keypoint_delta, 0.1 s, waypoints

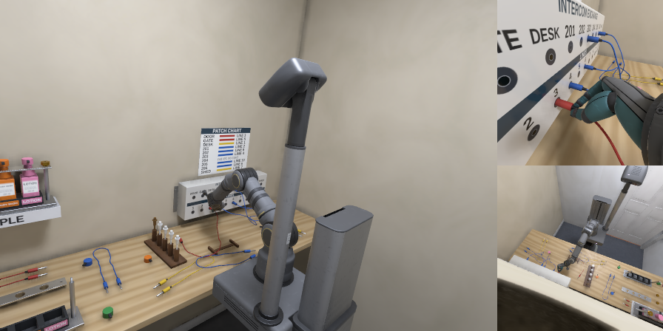R -114 676 1451, -43 77 48, 74 0 67, 0, tips 11 32 104, 14 44 106, 6 37 55. Base. Camera 777, 3 26 96, 99 -11 0

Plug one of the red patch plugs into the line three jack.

R503496496490500488509500506t502488500i499515499m500499507 B500501500
